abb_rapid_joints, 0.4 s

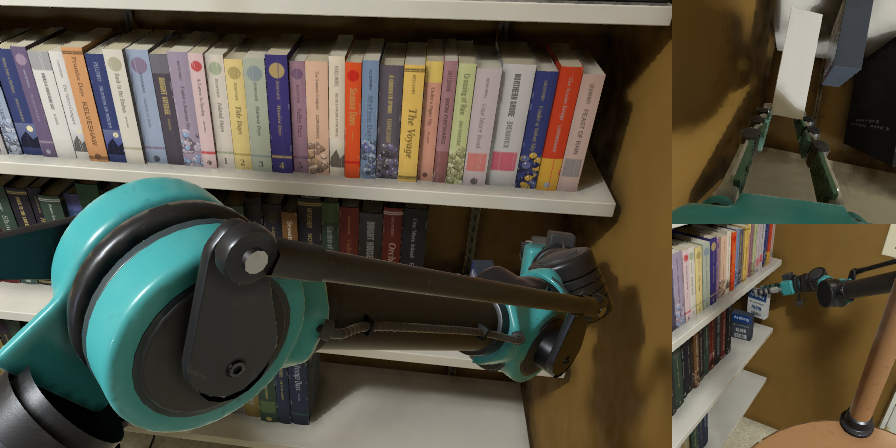R joints -91 60 122 52 45 -61, 60 963 198, -56 71 -43, -78 -62 0, 34. Camera 456 270 722, -68 50 -54, 60 80 0
MoveAbsJ [-90.5,59.5,121.5,52.2,44.5,-61.1], vmax, fine, tool0;
g_MoveTo 33.7;

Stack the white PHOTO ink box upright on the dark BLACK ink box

MoveAbsJ [-89.5,56.6,118.1,56.8,51.2,-67.6], vmax, fine, tool0;
g_MoveTo 28.6;
